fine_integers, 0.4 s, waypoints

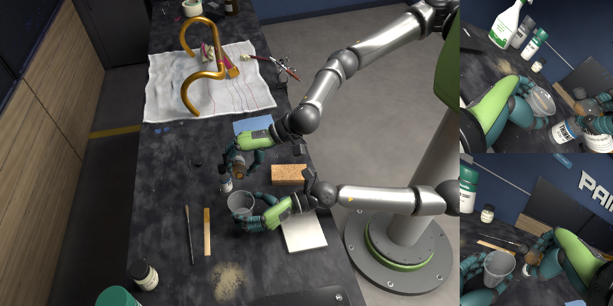R 808 4 138, 45 3 -89, 84 -35 41, 36, tips 15 19 125, 21 70 125, 4 70 125, -13 70 122, -28 90 109. L 826 69 59, 70 -69 -20, -70 -71 0, 61, tips 15 -8 124, 21 -85 125, 4 -84 126, -12 -82 122, -27 -82 109. Camera 924 542 825, -12 -66 -75, -95 30 -11
80848,353,13812,23307,16343,5774,3602,1540,1909,12479,2113,6975,12515,386,7048,12548,-1260,6972,12180,-2776,9025,10889,82605,6851,5889,19591,-8088,16011,6125,1550,-814,12436,2102,-8496,12541,400,-8381,12550,-1241,-8167,12163,-2730,-8156,10937

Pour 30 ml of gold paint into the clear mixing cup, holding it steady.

81206,1404,14076,22069,16002,3778,2097,1501,3305,12254,2097,6222,12357,407,6593,12425,-1248,6774,12109,-2765,9040,10896,82578,6916,5905,19583,-8079,16012,4649,1569,-1564,12422,2088,-8049,12537,447,-8230,12534,-1230,-7980,12151,-2724,-8176,10934
